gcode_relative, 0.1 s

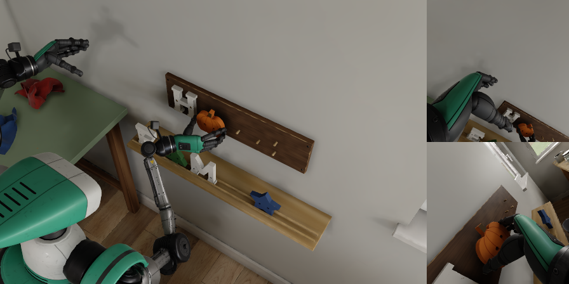R 672 -96 256, 100 -3 -8, -2 -100 6, 96, tips 15 -12 123, 21 106 124, 4 105 125, -13 102 122, -28 99 105. L 494 235 524, 56 -76 -34, -83 -55 -13, 96, tips 15 12 123, 21 -106 124, 4 -106 125, -13 -107 122, -28 -104 102. Base. Camera -155 -667 1428, 52 35 -78, 55 -83 0

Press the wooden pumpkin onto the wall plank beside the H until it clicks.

T1 G91 G1 X1.2 Y-0.4 Z-0.3 A0.0 B0.0 C0.0 S87.4
